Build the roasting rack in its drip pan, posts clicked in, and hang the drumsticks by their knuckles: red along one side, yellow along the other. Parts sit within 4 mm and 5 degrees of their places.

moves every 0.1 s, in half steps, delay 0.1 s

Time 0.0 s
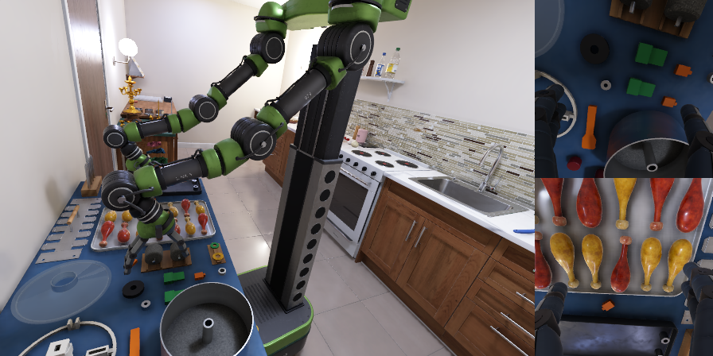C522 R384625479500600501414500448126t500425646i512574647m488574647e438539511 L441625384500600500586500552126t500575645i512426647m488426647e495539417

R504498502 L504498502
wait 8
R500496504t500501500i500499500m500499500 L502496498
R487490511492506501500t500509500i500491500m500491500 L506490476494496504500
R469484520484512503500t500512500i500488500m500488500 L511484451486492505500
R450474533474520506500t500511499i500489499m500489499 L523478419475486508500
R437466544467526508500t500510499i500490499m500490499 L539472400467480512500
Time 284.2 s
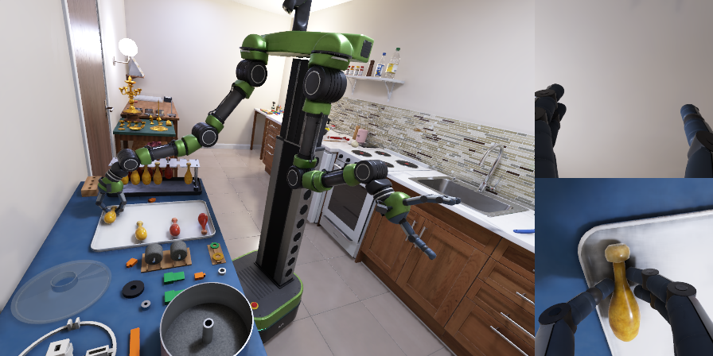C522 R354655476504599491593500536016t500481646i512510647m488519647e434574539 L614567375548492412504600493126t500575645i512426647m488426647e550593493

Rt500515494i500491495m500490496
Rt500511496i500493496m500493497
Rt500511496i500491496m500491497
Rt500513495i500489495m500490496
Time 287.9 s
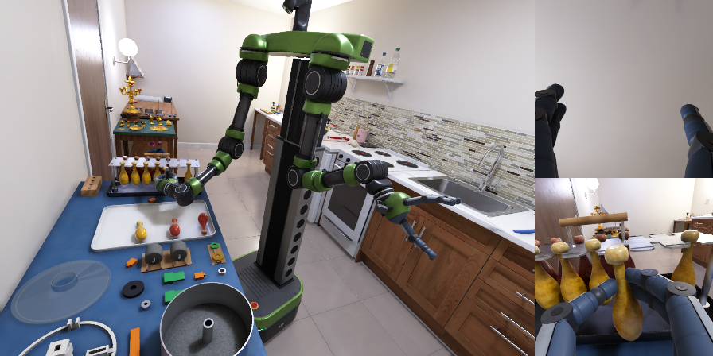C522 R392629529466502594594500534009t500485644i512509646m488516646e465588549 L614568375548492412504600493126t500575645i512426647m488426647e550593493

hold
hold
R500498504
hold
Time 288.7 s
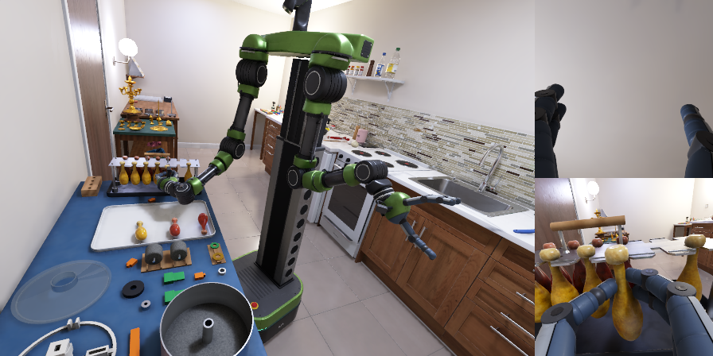C522 R391629534466501594594501534009t500485644i512509646m488516646e466590553 L614568375548492412504600493126t500575645i512426647m488426647e550593493

R489498539494500504500
R487498541
R487500543498500502500
R487502537
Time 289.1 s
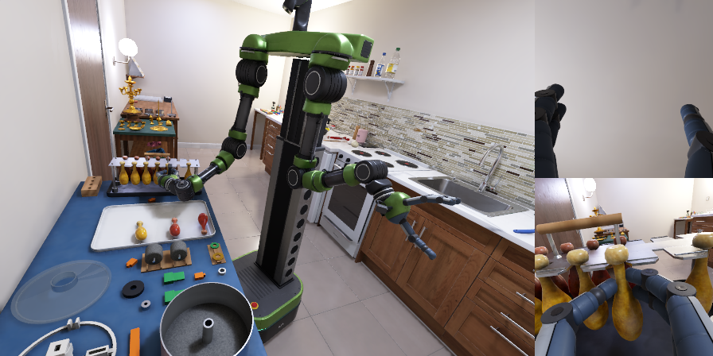C522 R389629540467503594594504533009t500485644i512509646m488516646e468591557 L614567375548492412504600493126t500575645i512426647m488426647e550593493

R490506531
R495506522t500519491i500482491m500482492
hold
hold
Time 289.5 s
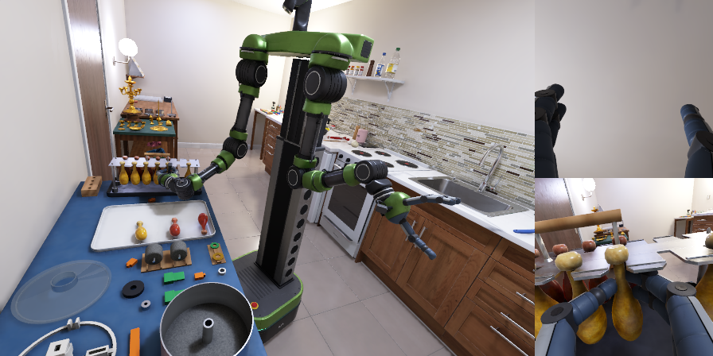C522 R388630544467503594594505533009t500485644i512509646m488515645e469591560 L614567375548492412504600493126t500575645i512426647m488426647e550593493

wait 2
Rt500510496i500491496m500491497
Rt500501500i500499500m500499500
Rt500499500i500501500m500501500
Rt500498500i500503500m500503500
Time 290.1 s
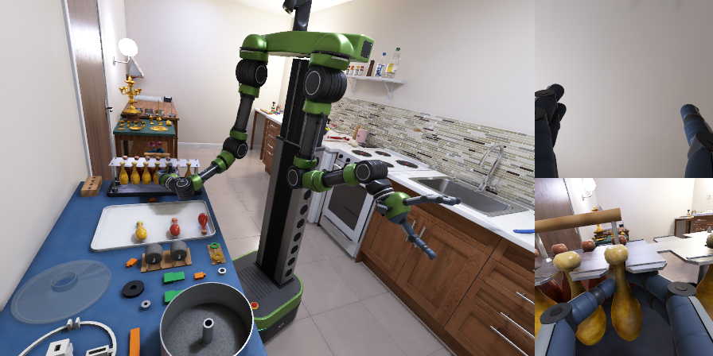C522 R388630545466503594594505533012t500484645i512509646m488516646e469591560 L614567375548492412504600493126t500575645i512426647m488426647e550593493

Rt500497500i500504500m500504500
Rt500494500i500510500m500506500
Rt500493500i500511500
Rt500496500m500502500
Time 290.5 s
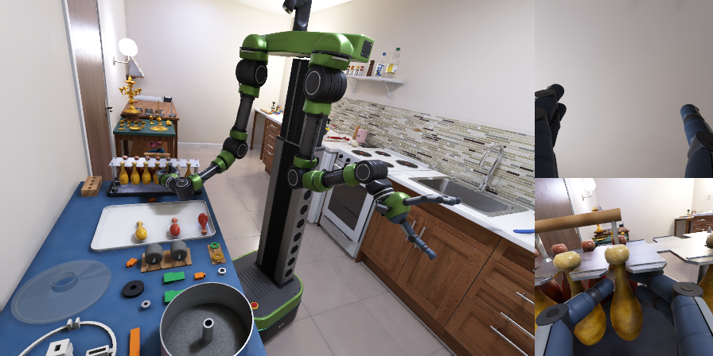C522 R388630545466503594594505533023t500479645i512516646m488521646e469591560 L614567375548492412504600493126t500575645i512426647m488426647e550593493

Rt500499501m500501501
Rt500500501
R505500488
R512498467
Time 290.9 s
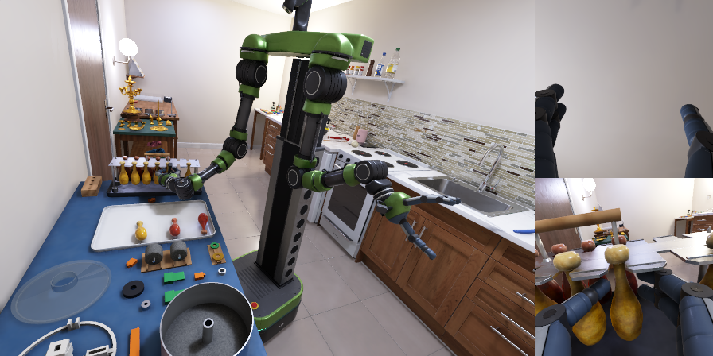C522 R388630545466503594594505533029t500476645i512523646m488523647e469591560 L614567375548492412504600493126t500575645i512426647m488426647e550593493

R520498441
R527496424498500498500
R528500410490500495500
R523502399477500490500
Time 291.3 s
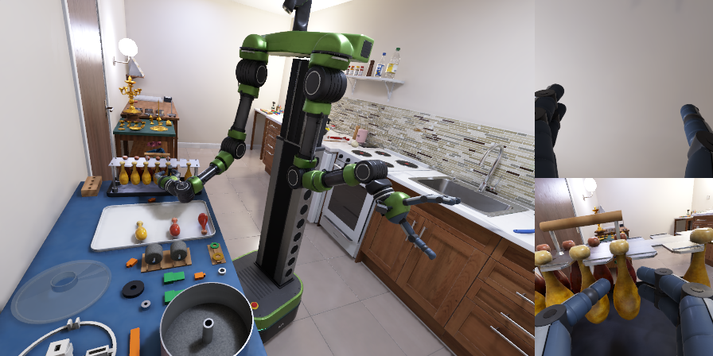C522 R391630535466504594594505534030t500476646i512523646m488523647e467590555 L614567375548492412504600493126t500575645i512426647m488426647e550593493

R517506397463500487500
R511508400455500483500
R506508406451498481500
R504508412449498481500
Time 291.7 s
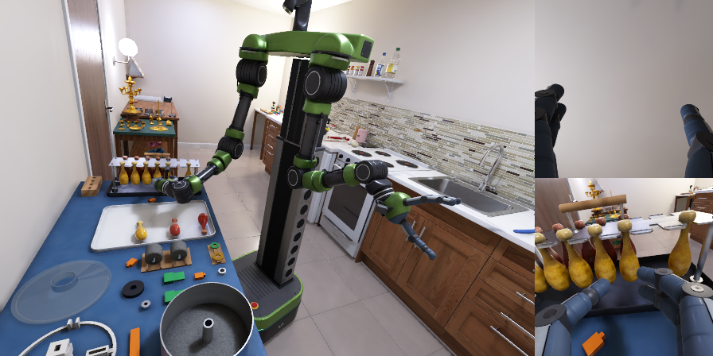C522 R393632519467523591594504533030t500476646i512523646m488523647e465588546 L614568375548492412504600493126t500575645i512426647m488426647e550593493

R504508416449498481500
R503508420449498481500
R501508420449498481500
R501508422449498481500
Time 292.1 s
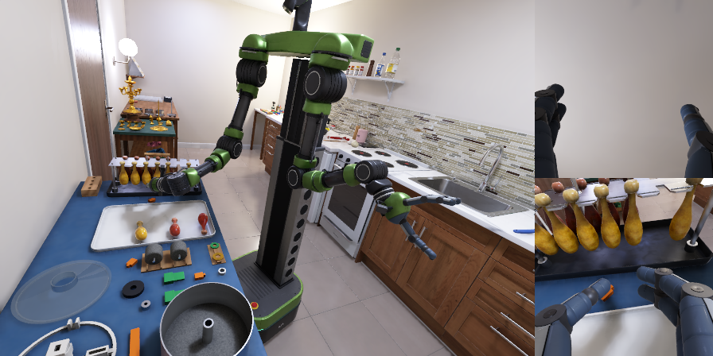C522 R394634505470551581594503533030t500476646i512523646m488523647e464586542 L614568375548492412504600493126t500575645i512426647m488426647e550593493

R499508424449498481500
R499508424449498481500
R499508426451498481500
R501508426451498481500
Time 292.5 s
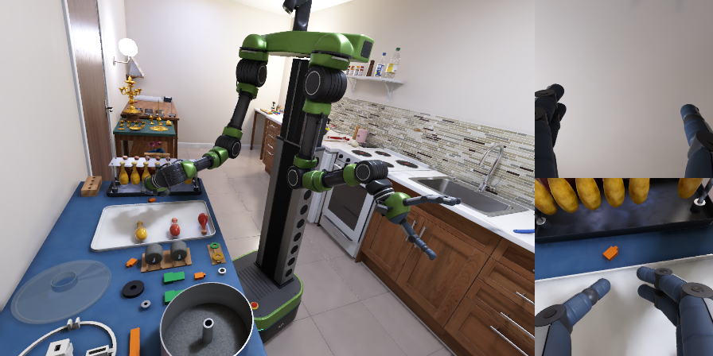C522 R394636492476573563594502533030t500476646i512523646m488523647e462585540 L614568375548492412504600493126t500575645i512426647m488426647e550593493

R501508428451498481500
R501508428449498481500
R501508428449498481500
R501508428449498481500
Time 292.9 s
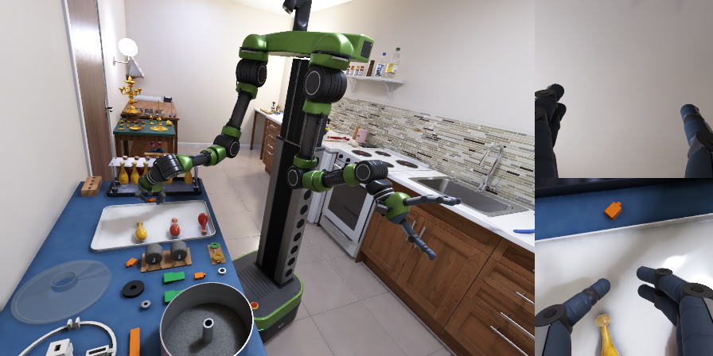C522 R394638480484590541594501534030t500476646i512523646m488523647e461584539 L614568375548492412504600493126t500575645i512426647m488426647e550593493

R501510430449498481500
R501510430449498481500
R500510434451498481500
R502510438455498481500
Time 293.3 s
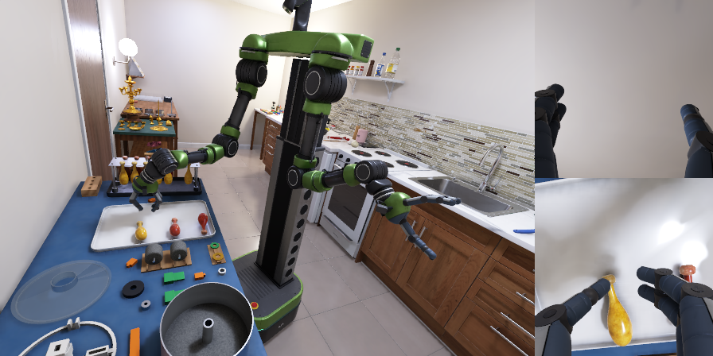C522 R394640467494599515594501535030t500476646i512523646m488523647e459584539 L614568375548492412504600493126t500575645i512426647m488426647e550593493

R501510448461498485500
R501510460467500488500
R502506474476500492500
R501504486486500495500
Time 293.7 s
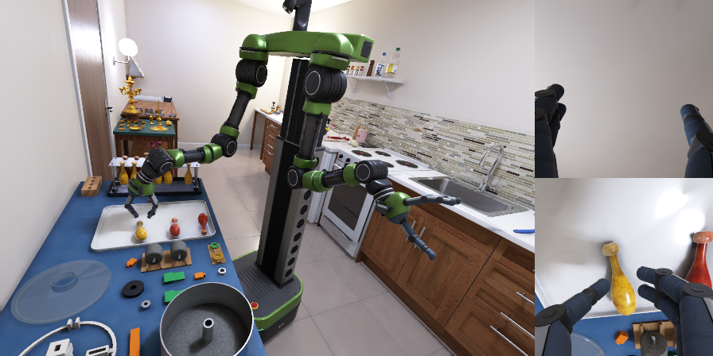C522 R395642458502600494593500536030t500476646i512523646m488523647e457584540 L614568375547492412504600493126t500575645i512426647m488426647e550593493

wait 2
R500498502
hold
R500500502500498500500m500499500
R496512502500492500500t500506498i500496499m500495498
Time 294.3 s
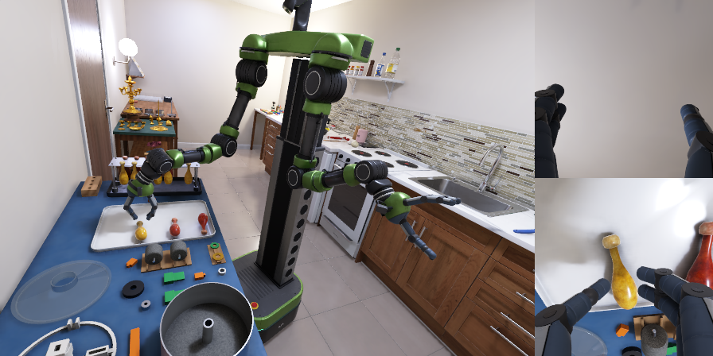C522 R395643457504599490593500536030t500476646i512523646m488523647e457584540 L614568375548492412504600493126t500575645i512426647m488426647e550593493

R492526501500486500500t500502500i500498501m500498500
R490542501500480500500t500508498i500495499m500494499
R488550499500478500500t500499501i500501501m500501501
R492552497498482500500t500498501
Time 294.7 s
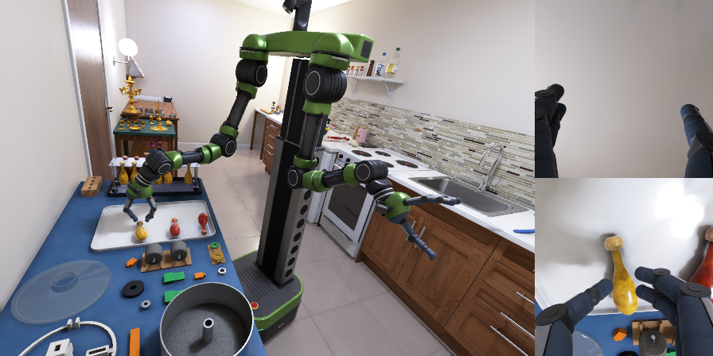C522 R394646456504599491591500541023t500480645i512520646m488520646e456584540 L614568375548492412504600493126t500575645i512426647m488426647e550593493

R496548498
R500534500i500501500
R502518502500498500500
hold
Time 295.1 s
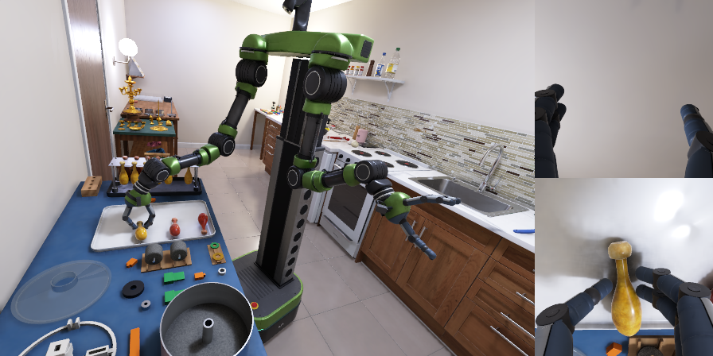C522 R393654456505599491588500548025t500478646i512521647m488521647e455583539 L614568375547492412504600493126t500575645i512426647m488426647e550593493

hold
R500498502
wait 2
Rt500505500i500496500m500495500
Ri500495500
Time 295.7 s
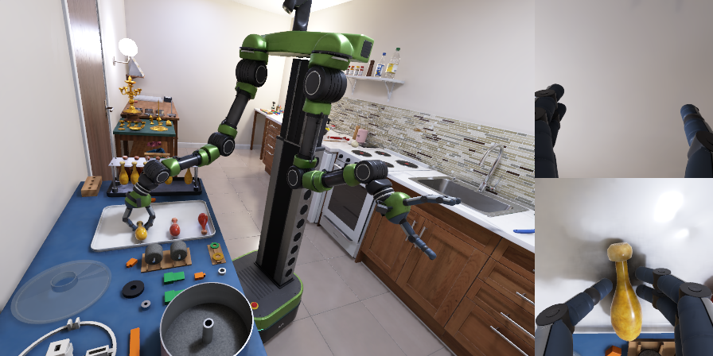C522 R393655456505599491587500549025t500478646i512521647m488521647e454583539 L614568375548492412504600493126t500575645i512426647m488426647e550593493

Rt500505500i500495500m500494500
Rt500506500i500495500m500497500
Rt500500499i500495500m500499500
Rt500499499i500495500
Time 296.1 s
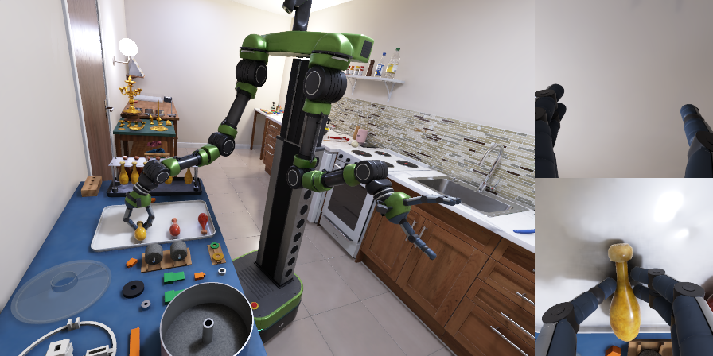C522 R393655456505599491587500549015t500484646i512515647m488517648e454583539 L614568375548492412504600493126t500575645i512426647m488426647e550593493

Ri500495500m500499499
Ri500495500
Rt500504499i500497499m500495499
Rt500512496i500493497m500490497
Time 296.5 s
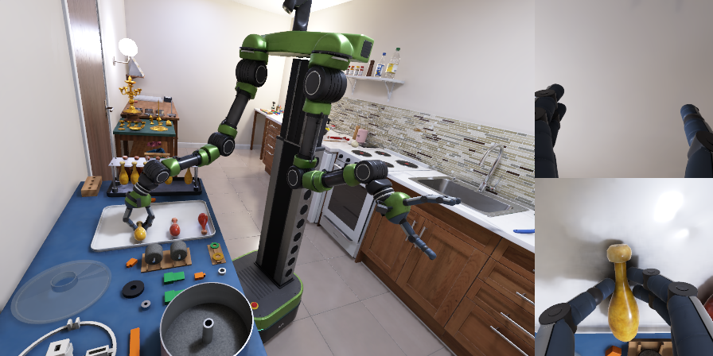C522 R393655456505599491587500549015t500481645i512511647m488516647e454583539 L614568375548492412504600493126t500575645i512426647m488426647e550593493

Rt500515494i500492496m500489496
Rt500515493i500490495m500488495
Rt500515494i500489495m500487495
Rt500515494i500488495m500486495
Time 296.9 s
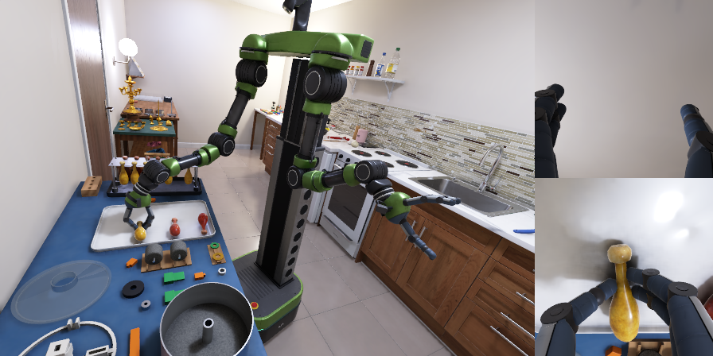C522 R393655456505599491587500549010t500485644i512510646m488515646e454583539 L614568375548492412504600493126t500575645i512426647m488426647e550593493

hold
Rt500516493i500487494m500486494
Rm500485494
Rt500508497i500493497m500493497
Rt500500501i500500501m500500501
Rt500498500i500502500m500502500
Rt500498500i500503500m500502500
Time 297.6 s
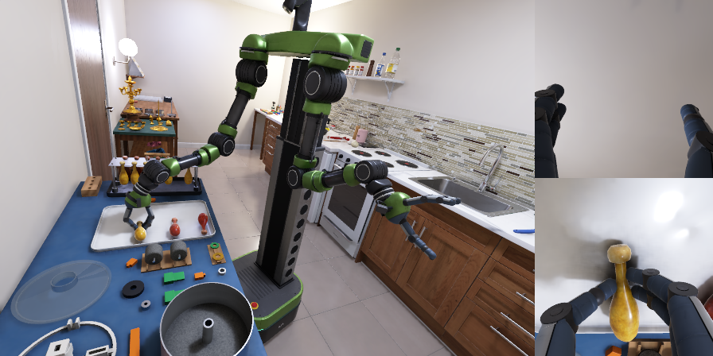C522 R393655456505599491587500549012t500484645i512511646m488515647e454583539 L614568375548492412504600493126t500575645i512426647m488426647e550593493

Rt500499499
hold
hold
R500500502
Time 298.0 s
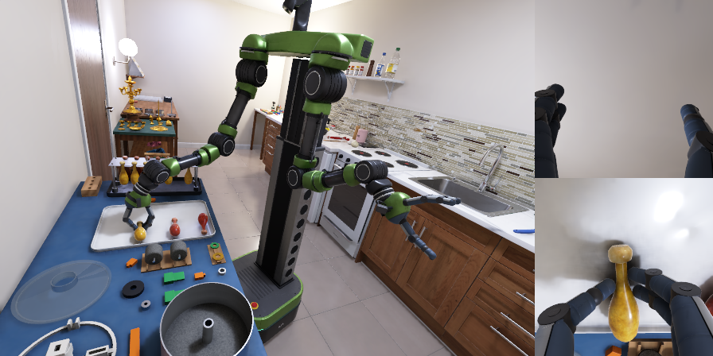C522 R393655456505599491587500549016t500482644i512513646m488517647e454583539 L614568375548492412504600493126t500575645i512426647m488426647e550593493

R500502502
hold
hold
hold
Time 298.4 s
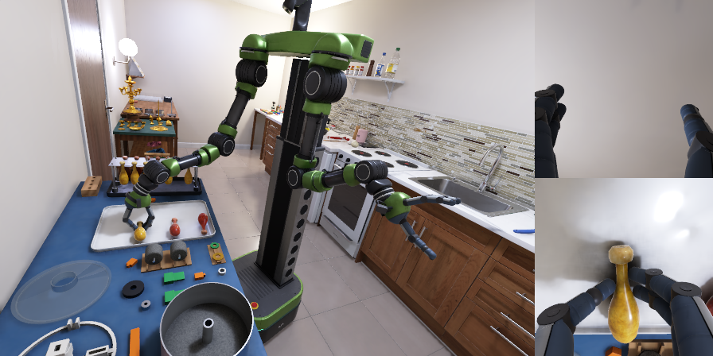C522 R393655456505599491587500549016t500482644i512513646m488517647e454583539 L614568375548492412504600493126t500575645i512426647m488426647e550593493

Rt500501501i500496500m500495500
Rt500502501i500495500
Rm500494500
Rt500499500i500499500m500498499
Rt500509497i500494497m500492497
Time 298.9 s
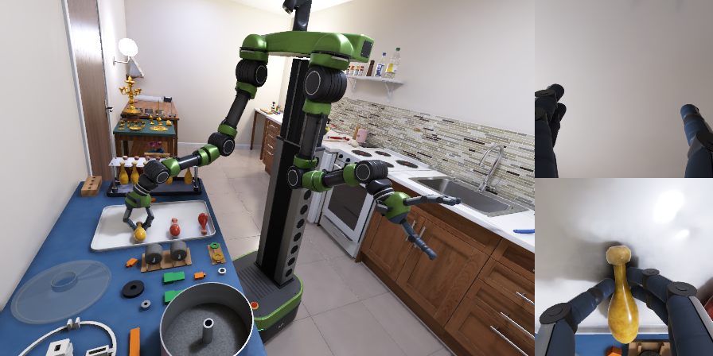C522 R393655456505599491587500549013t500482646i512510647m488514648e454583539 L614568375548492412504600493126t500575645i512426647m488426647e550593493

Rt500518492i500487494m500486494
Rt500524488i500483491m500482491
Rt500522489m500482491
Ri500483492m500481492
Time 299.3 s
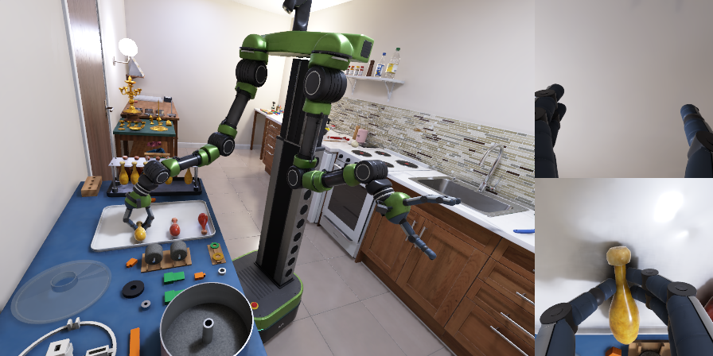C522 R393655456505599491587500549009t500485644i512509646m488513646e454583539 L614568375548492412504600493126t500575645i512426647m488426647e550593493

hold
hold
R502470502
R502444504502500502500
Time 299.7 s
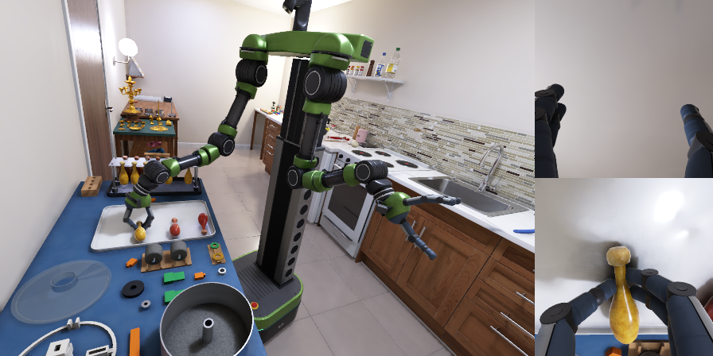C522 R393655456505599491587500549009t500485644i512509645m488512646e454583539 L614568375548492412504600493126t500575645i512426647m488426647e550593493

R505422518512502505500
R508418537524502508500
R510434555535504512500
R512454565543506515500
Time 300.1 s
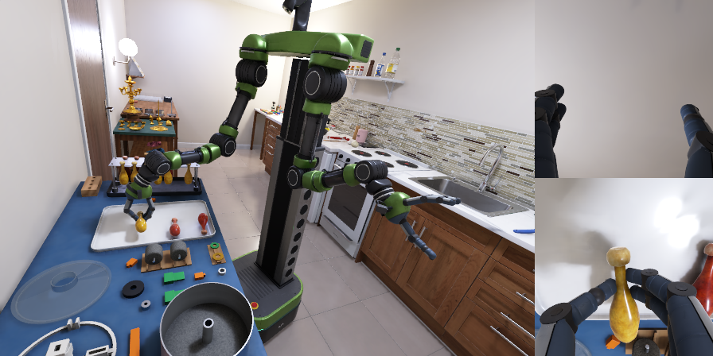C522 R393644459502600498588499548009t500485644i512509645m488512646e456584540 L614567375548492412504600493126t500575645i512426647m488426647e550593493

R513470571549508515500
R513478573551508517500
R515482573551508517500
R515484573551508517500
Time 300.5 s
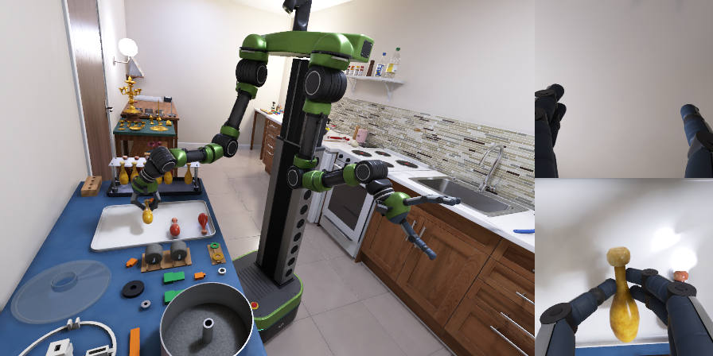C522 R395639471494597524590495544009t500485644i512509645m488512646e458584539 L614568375548492412504600493126t500575645i512426647m488426647e550593493

R515486575549508517500
R515486575549508517500
R517488577549508517500
R515488577551508517500
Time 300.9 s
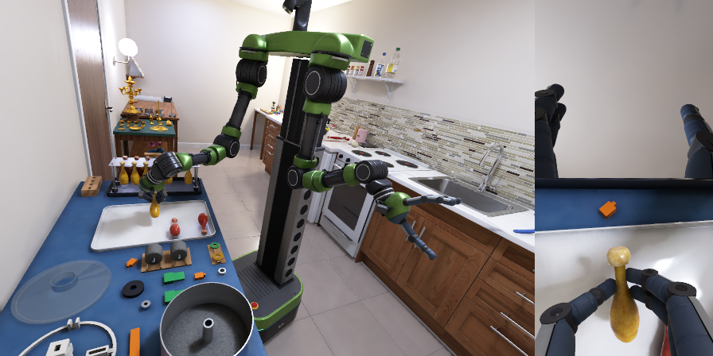C522 R397637483487586549592493538009t500485644i512509645m488512646e461584539 L614568375548492412504600493126t500575645i512426647m488426647e550593493

R517490577551508517500
R515490579551510517500
R517490579549510517500
R515490579549508517500
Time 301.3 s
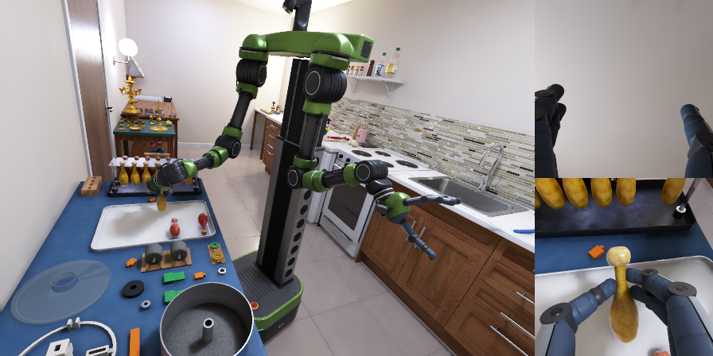C522 R399635495482568572595492531009t500485644i512509645m488512646e462585539 L614568375548492412504600493126t500575645i512426647m488426647e550593493

R517490581549508517500
R514490583551508517500
R514490585549508517500
R514488585549508517500
